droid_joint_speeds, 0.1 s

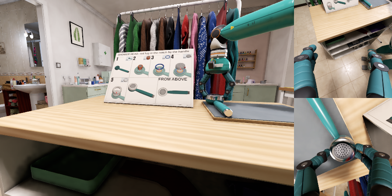R joints -45 96 63 82 -78 86 165, 341 -649 915, 1 0 -100, 100 5 1, 60, tips 0 -40 145, 12 38 146, -12 36 146. L joints 76 70 -10 99 -64 90 -127, 505 188 1088, 10 -75 -66, -100 -7 -6, 126, tips 0 75 145, 12 -74 147, -12 -74 147. Torso joints 399. Base. Head -45 9. Camera 163 -66 984, 70 -70 -16, -71 -71 0

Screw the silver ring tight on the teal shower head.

[0.01, 0.00, 0.00, -0.01, -0.01, 0.02, -0.13, 0.64, 0.000, -0.165, 0.044, 0.000, 0.122, 0.028, 0.000, 0.121, 0.029, 0.00, 0.00, 0.00, 0.00, 0.00, 0.00, 0.00, 0.00, 0.000, 0.000, 0.000, 0.000, 0.000, 0.000, 0.000, 0.000, 0.000, 0.000, 0.000, 0.000, 0.00, 0.00, 0.00]
